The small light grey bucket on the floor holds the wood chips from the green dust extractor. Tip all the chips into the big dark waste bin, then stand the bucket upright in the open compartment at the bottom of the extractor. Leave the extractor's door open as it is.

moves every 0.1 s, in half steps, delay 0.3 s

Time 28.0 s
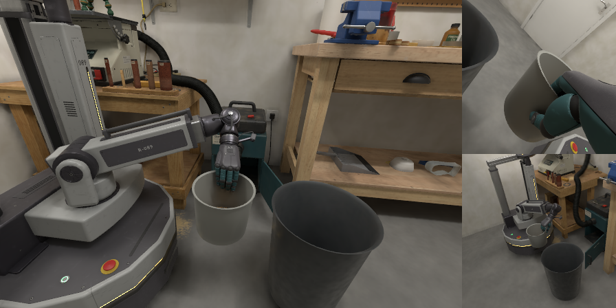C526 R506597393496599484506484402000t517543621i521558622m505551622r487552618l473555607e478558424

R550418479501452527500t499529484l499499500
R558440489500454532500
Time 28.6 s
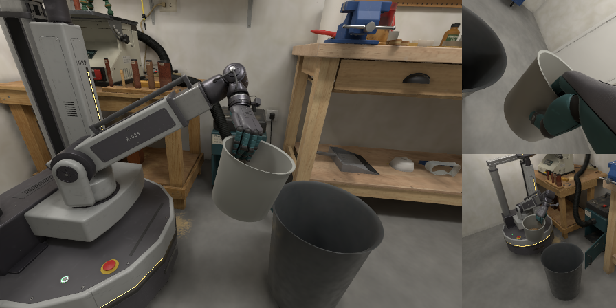C526 R515565384481596482552494415000t517543621i521558622m505551622r487552618l473555607e485529413

R550496498485466543500
R546504499483468544500
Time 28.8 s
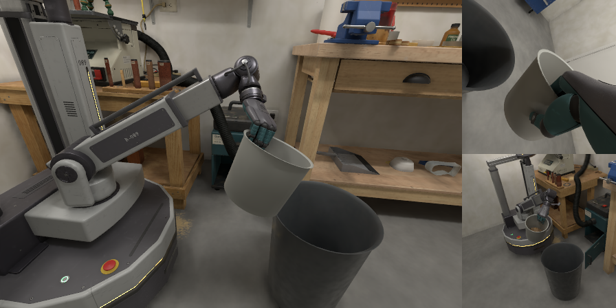C526 R521562384471593477565502424000t517543621i521558622m505551623r487552618l472555607e494525413

R544510500479470545500t498528483m500491495r501495498
R544516500477472544500
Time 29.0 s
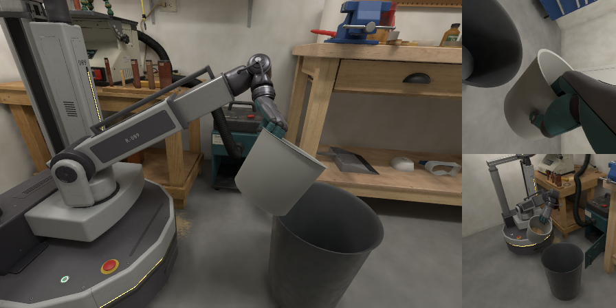C526 R527560383460586469574510434000t517543621i521558622m505551623r487552618l472555607e502524413

R542520500474474542500
R539524502472476541500
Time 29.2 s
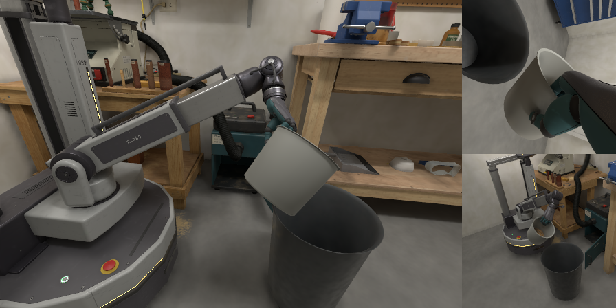C526 R532560383450576458579520442000t517543621i521558622m505551623r487553619l472555607e511525415

R537524504470476542500
R535520505467476541500
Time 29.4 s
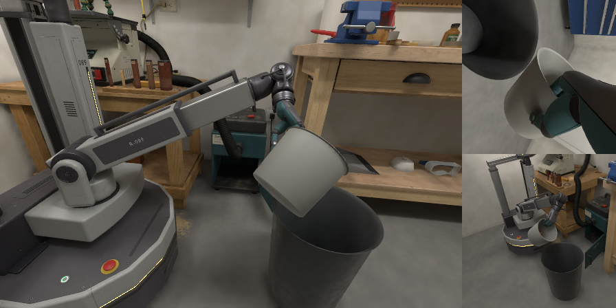C526 R536561382443563447581529448000t516543621i521557622m504552623r487553619l472555607e518528419

R534512507464478537500
R532506513462478536500
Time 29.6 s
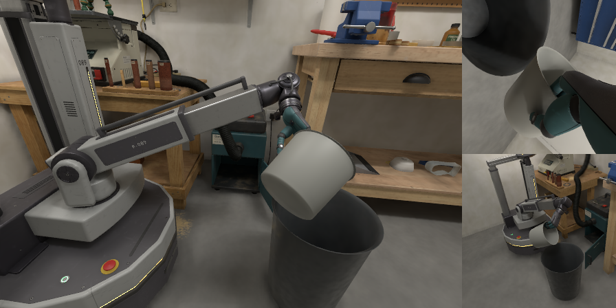C526 R540563382440547436580537452000t516543621i521557622m504552623r487553619l472555607e525535423

R530502515461478534500r501493497l501498500
R527500518458480533500
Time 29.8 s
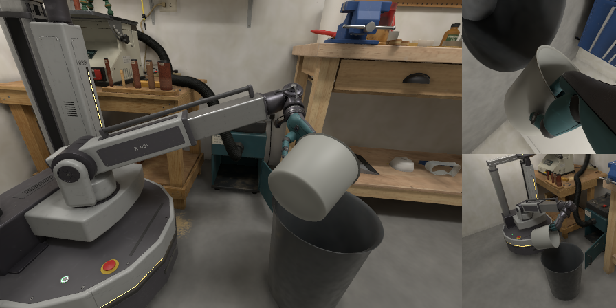C526 R544565382440529426577544455000t516542621i521557622m504552623r487553619l472555607e530542427

R526500521458480531500
R525502525456480532500
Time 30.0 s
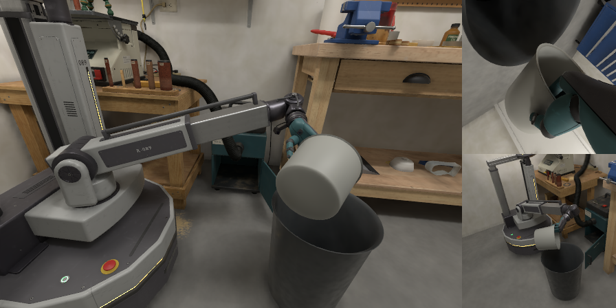C526 R548565383443510418574549454000t516542621i521556621m504552623r487554619l472555607e533549432

R524502528455480530500
R522504528455482528500i499485494
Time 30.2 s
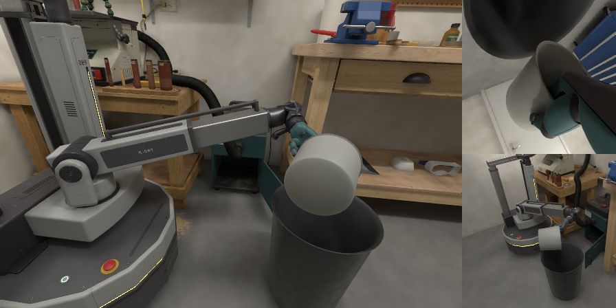C526 R551564385450490414572551452000t515542621i521556621m504552623r487554619l472555607e534556436

R518504530452484527500
R516504528452484527500
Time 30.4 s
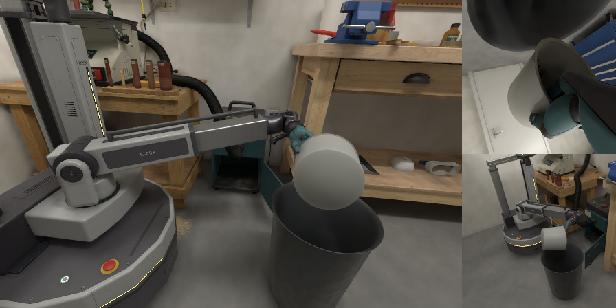C526 R555564388459470414569552449000t515541621i521556621m504552623r487554619l473554607e534564440

R515504525457486523500
R511502520462490519500
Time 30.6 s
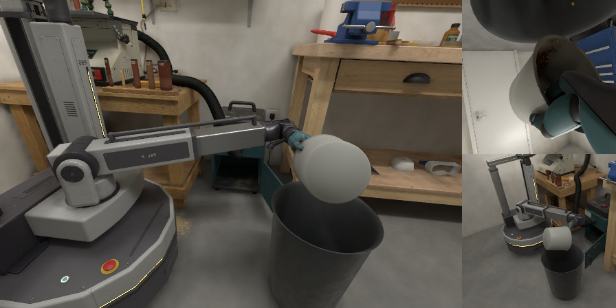C526 R557564391469452418567550445000t515541622i521555621m504552623r487554619l473554607e533572443

R506500513469490515500
R502500506478492510500
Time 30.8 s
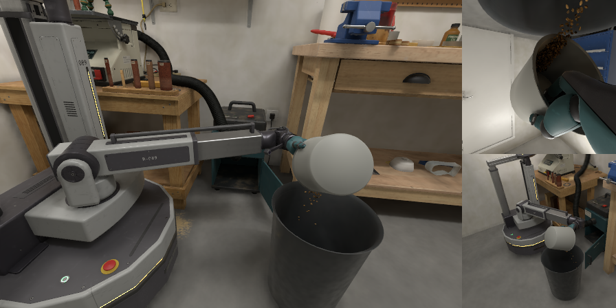C526 R560564395480435426565547441000t515541622i520555621m504552623r487553619l473554607e530581444

R501500502487496506500
R500500500496498501500
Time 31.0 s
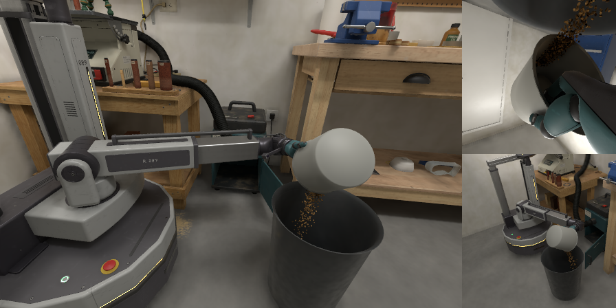C526 R561564398488424436564543437000t515541622i520555621m504552623r487553619l473554607e528587443

hold
hold
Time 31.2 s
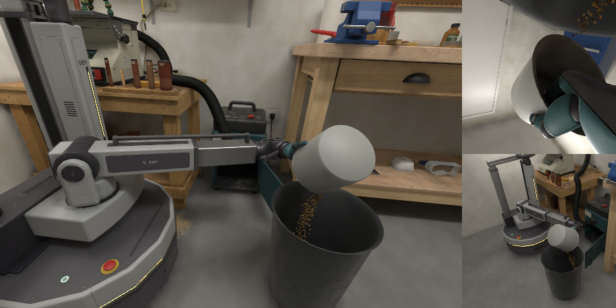C526 R562563399494418442564541435000t515541622i520555621m504551622r487553619l473554607e526590442

hold
hold
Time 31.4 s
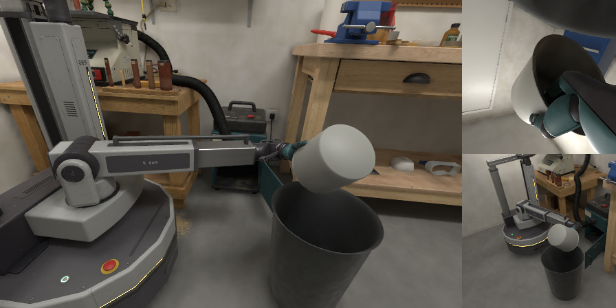C526 R562563400495417444565540435000t515541622i520555621m504551622r487553619l473554607e525591442

R501498496
hold
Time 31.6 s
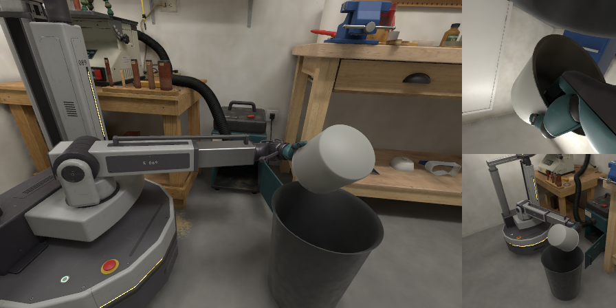C526 R562564400495417444565540435000t515541622i520555621m504551622r487553619l473554607e525591442

hold
R499498498
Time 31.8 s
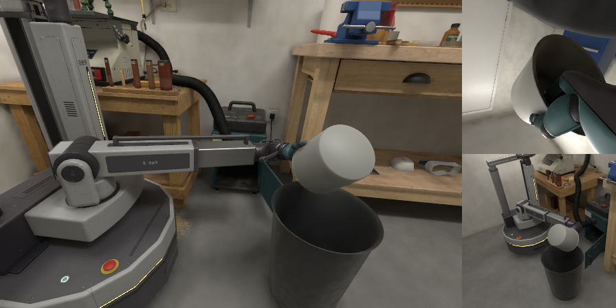C526 R562564400495418444565540435000t515541622i520555621m504551622r487553619l473554607e525591442

hold
hold
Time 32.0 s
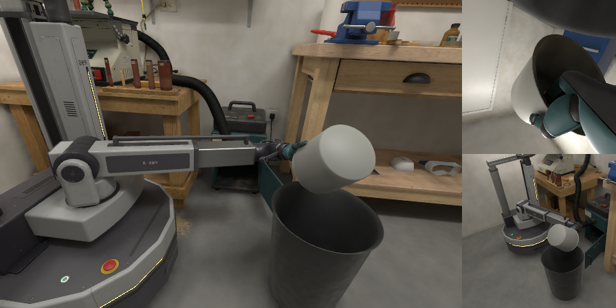C526 R562564399495418444565540435000t515541622i520555621m504551622r487553619l473554607e525591442

R495498485515496493500
R487496475531492485500
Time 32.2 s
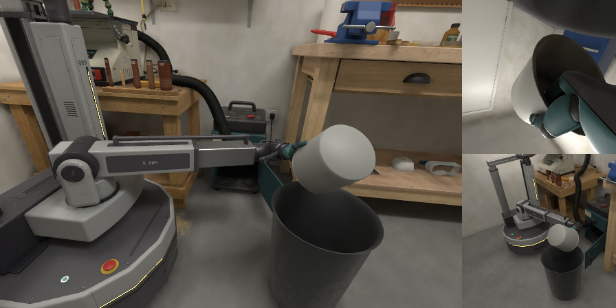C526 R562563399495418444565540435000t515541622i520555621m504551622r487553619l473554607e525591442

R485496473544492481500
R485496480551494481500
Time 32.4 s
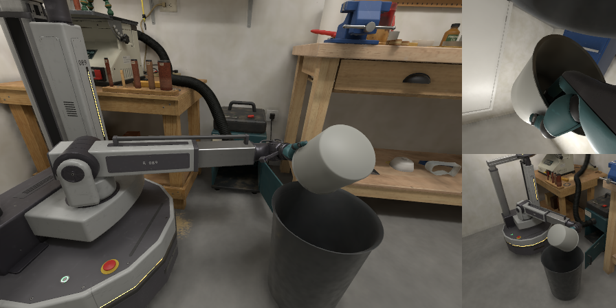C526 R562563399495418444565540435000t515541622i520555621m504551622r487553619l473554607e525591441

R485496488553494482500
R487494498553492482500
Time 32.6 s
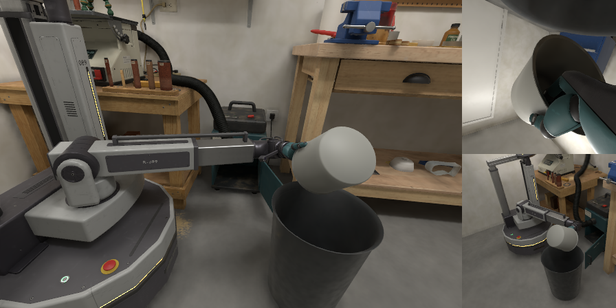C526 R560563396493425435569544442000t515541622i520555621m504551622r487553619l473554607e523586441

R485494507553492482500
R486492513553492482500
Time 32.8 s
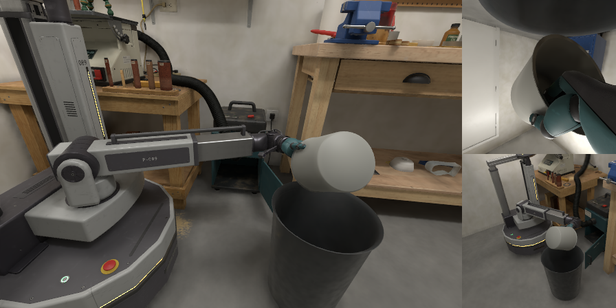C526 R559564394489439421573549452000t515541622i520555621m504551622r487553619l473554607e522579442

R487490517554492484500t498530483i500486495r501495498
R488488521554492484500
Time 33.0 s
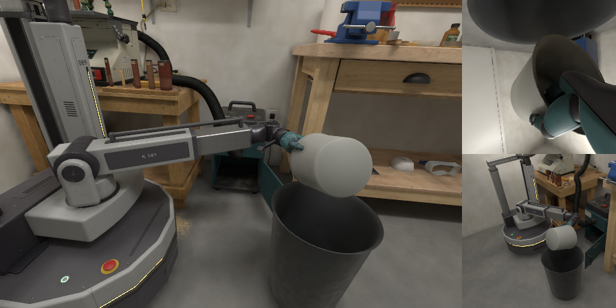C526 R557564393488457411578552465000t515541622i520555621m504551622r487553619l473554607e520571442

R486488526554492486500
R483486531554490486500i499488495m501492495r502494497
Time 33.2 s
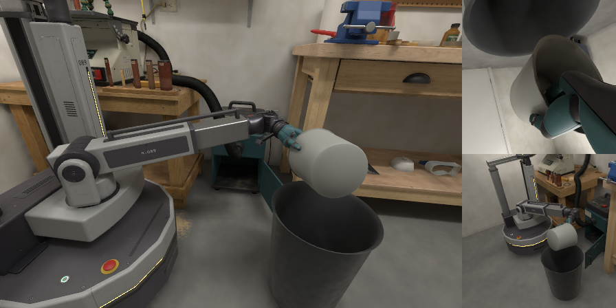C526 R555564394489476403582553478000t515541622i520555621m504551622r487553619l473554607e516562443

R483482537555490488500
R482480542555490488500
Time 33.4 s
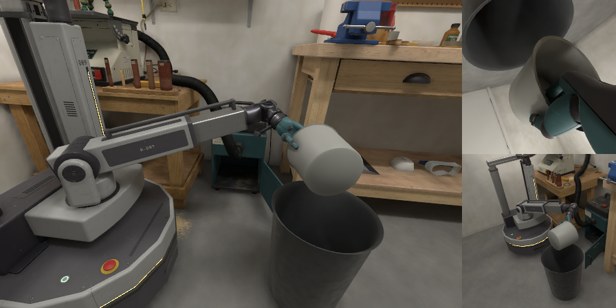C526 R554564397491497400585551491000t515541622i521554621m504551622r487554619l473554607e513553442

R480480547554488490500
R475480551554486492500r500495498l500498499
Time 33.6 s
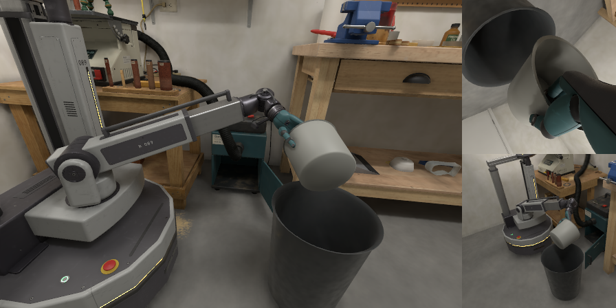C526 R553563401495518402588547504000t515540622i521554621m504551622r487554619l473554607e509545441

R473484558554484492500
R471488563553484495500
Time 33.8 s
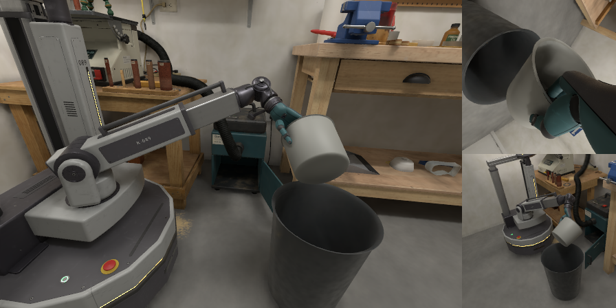C526 R551562406500538408590541517000t515541622i521554621m505551622r488554619l473555607e505537439

R467498566552480497500t500530482m500493496l501502500
R464510569552478499500
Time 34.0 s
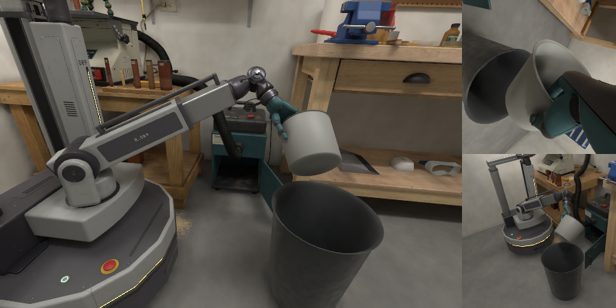C526 R548561412506556417589534530000t514541622i521554621m505551622r488554619l473555607e500530437

R459530573551476502500
R455546574550472504500t499529484
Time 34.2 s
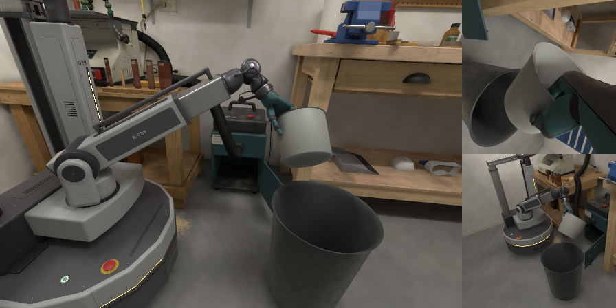C526 R546560420513571431588525541000t514541622i521555621m505551622r488554619l473555607e495526435

R454566570547470507500
R454582564546470510500
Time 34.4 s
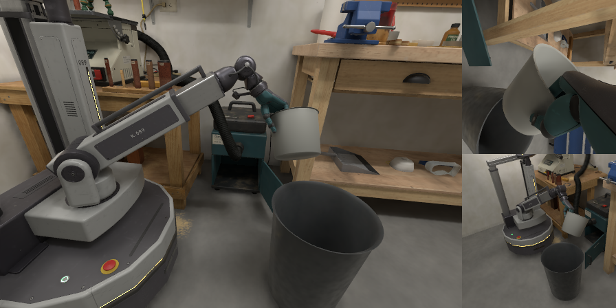C526 R542561428518583447584515552000t515541621i521555621m505552622r488554619l473558607e490525432

R459602548537474511500
R465616533531478511500
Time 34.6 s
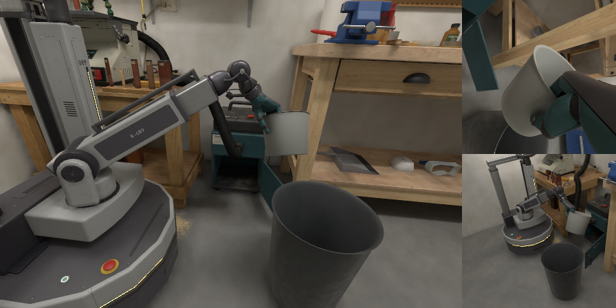C526 R537566437522591465578506562000t515541621i521556621m505552622r488555619l474558607e485529430

R472624518525480513500
R478628510519484513500
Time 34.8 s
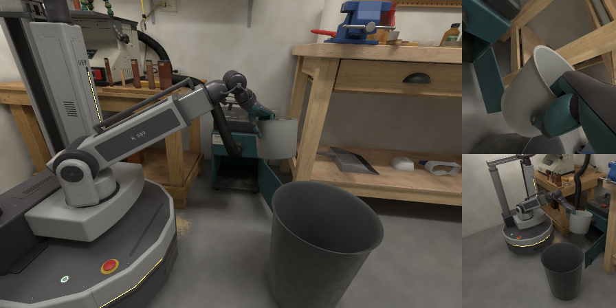C526 R532575445521596483570497571000t515541621i521556621m505552622r488555619l474558607e482537427

R483628506514486510500
R487628506511488509500
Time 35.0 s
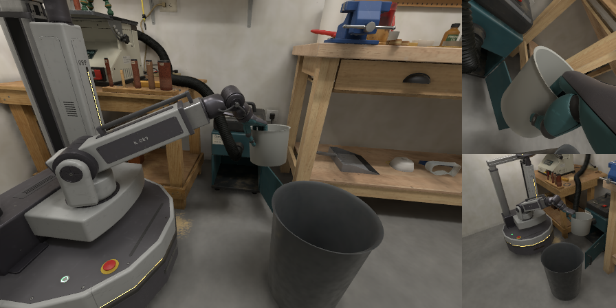C526 R528587450518598496565491576000t515541621i521556621m505552622r488554619l474558607e481548424

R492626513508492506500t500529484m500493497r501493497l499499500
R494626519505494503500
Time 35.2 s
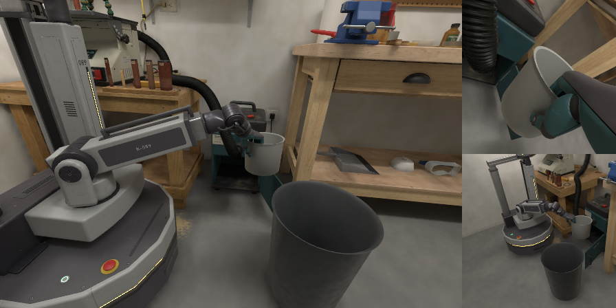C526 R526601452514599504560489579000t515541621i521556621m505552622r488554619l474558607e481560421

R489622529504494499500
R480616541501492497500
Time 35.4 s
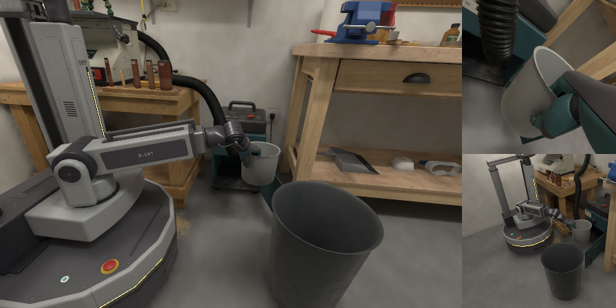C526 R524615453510599509557487581000t515541621i521556621m505552622r488554619l474558607e482571420

R467606553501490497500
R459598565503488497500
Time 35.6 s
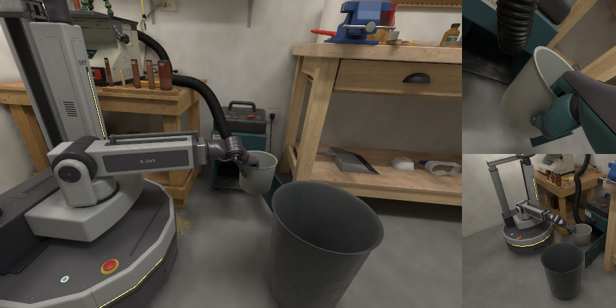C526 R523629455509599511555486582000t515541621i521556621m505552622r488554619l473558607e482583421

R449584574503486497500
R443572581503486497500
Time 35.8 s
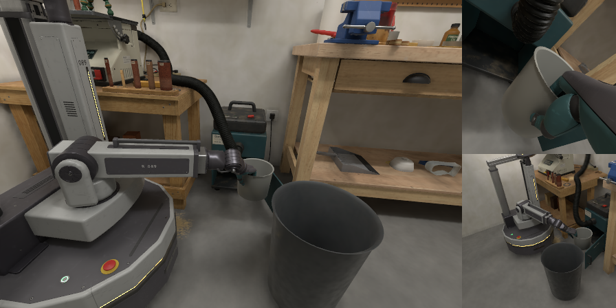C526 R521642460509599512553485584000t515541621i521556621m505551622r488554619l473558607e481594424

R443558576503486497500
R449546568504488499500t501528485r500494498l500499500
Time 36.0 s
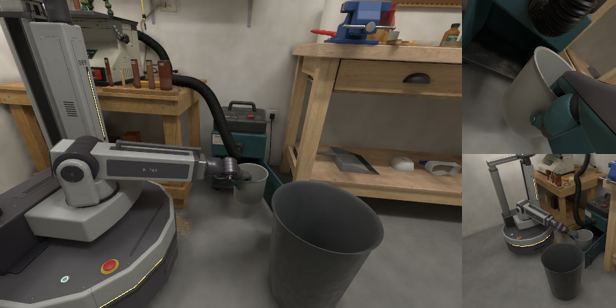C526 R517653467509599513549484586000t515541621i521556621m505551622r488554619l473558607e478603428

R460534556504490499500
R468524542502492499500
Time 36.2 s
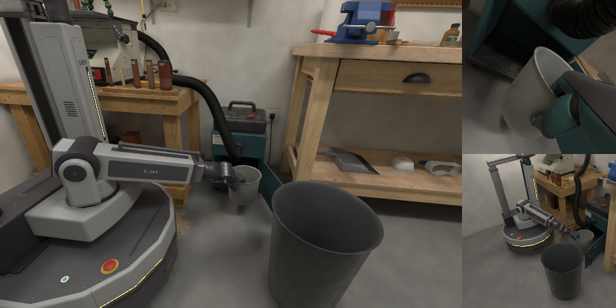C526 R511661476510599514544483588000t515541621i521556621m505551622r488554619l473558607e475610435

R482512523502494499500
R494502508m499494497r501493497l500498500
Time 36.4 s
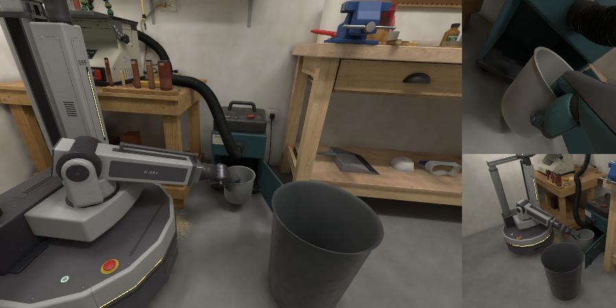C526 R506667483510598515540483590000t515541621i521556621m505551622r488554619l473558607e471614440

hold
hold
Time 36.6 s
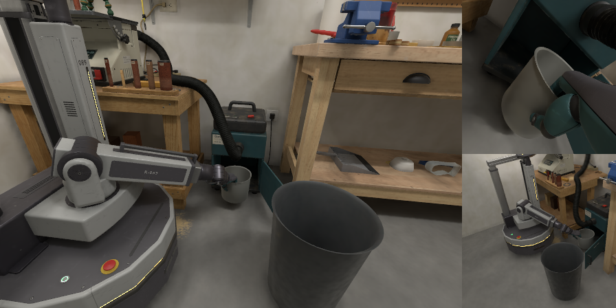C526 R502670488509598515537482591000t515541621i521556621m505551622r487553619l473557607e469617443

Rm501496498l501496499
hold
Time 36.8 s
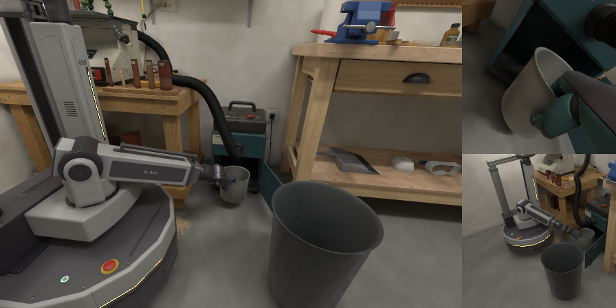C526 R501671489509598516536482591000t515541621i521556621m505551622r487553619l473557607e469617444

hold
R503498501t501529484i500485494l499500500
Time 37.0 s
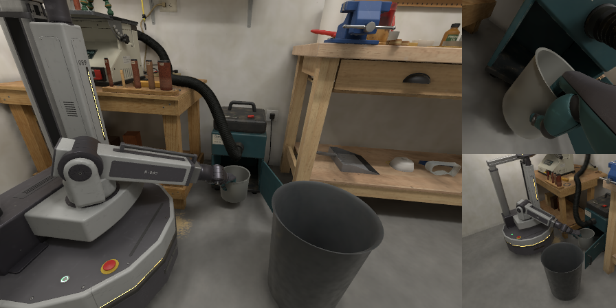C526 R501670489509598516536482591000t515541621i520556621m503551622r487553619l473556607e469617444

hold
R500498500502500499500
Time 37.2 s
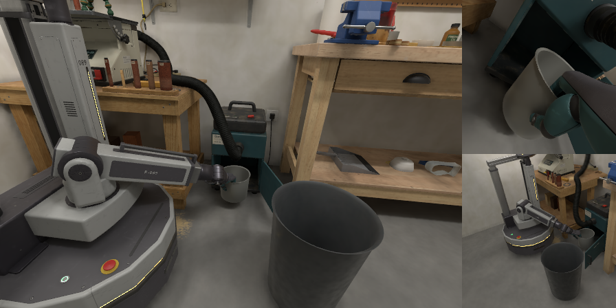C526 R501670489509598516536482591000t515541621i520556621m504551622r487552619l473555607e469617444

Ri498486495m500495498
hold
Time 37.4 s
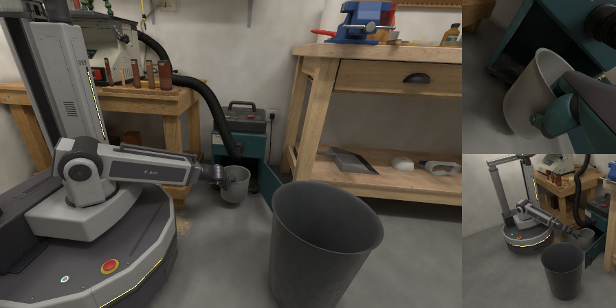C526 R502670489509598516536482591000t515541621i521557622m504551622r487552619l473555607e469617444

R503498497500504500500
R506498494496512499500t499527485i498484494l501499500
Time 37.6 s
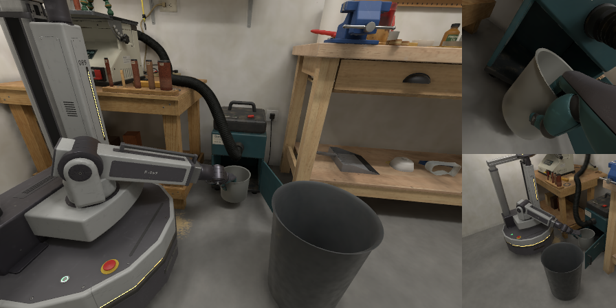C526 R502670489509598516536482591000t516541621i523557622m504551622r487552619l473555607e469617444

R504498511496516499500
R501500548498512501500
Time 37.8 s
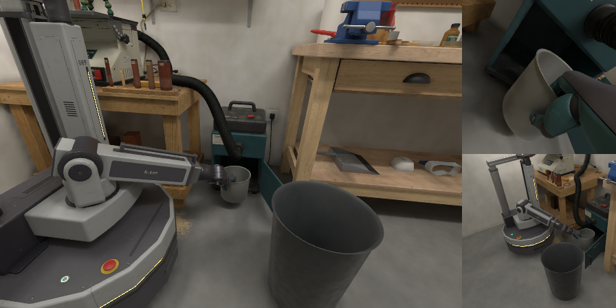C526 R501670489509598516536481591000t516542621i522558622m504551622r487552619l473555607e469617444

R497500573500506500500i500483493l500497499
R493500580500504500500
